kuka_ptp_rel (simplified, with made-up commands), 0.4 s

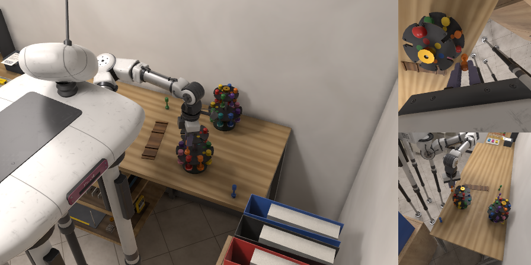R joints -39 106 77 131 -114 -92 -46, 527 -158 218, -6 6 -100, -74 -67 0, 17. Torso joints 687. Base. Camera -402 -706 1256, 65 35 -68, 48 -88 0

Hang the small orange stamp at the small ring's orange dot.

PTP_REL {A1 -12.90, A2 -3.80, A3 -1.29, A4 1.55, A5 5.30, A6 -0.02, A7 17.23}
GRIP(7.7)
